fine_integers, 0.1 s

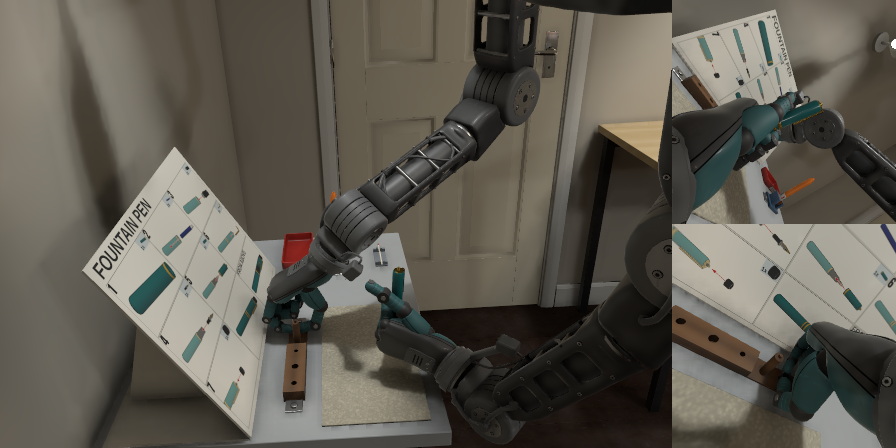R 385 -100 0, 1 -1 -100, 100 -9 1, 1, tips 17 34 106, 18 57 108, 6 44 69, -10 40 61. L 230 -63 100, 10 -95 31, -98 -14 -11, 0, tips 65 -96 79, 23 -46 56, 5 -44 52, -12 -42 47. Base. Camera 309 643 559, 0 -90 -44, -100 3 -6
38472,-9952,-47,23136,21092,-22,128,1734,3412,10598,1844,5697,10788,648,4383,6891,-980,4019,6068,22964,-6307,10041,10021,-10089,15273,0,6507,-9573,7940,2269,-4569,5644,532,-4439,5183,-1217,-4231,4680,0,0,0

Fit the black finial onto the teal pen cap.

38426,-9967,-126,23137,21095,-37,0,1845,4122,10276,1967,4970,10425,648,4383,6591,-980,4119,5768,22954,-6305,10041,10025,-10092,15271,0,6451,-9515,7975,2273,-4905,5526,514,-4889,5208,-1254,-4518,4589,0,14,0
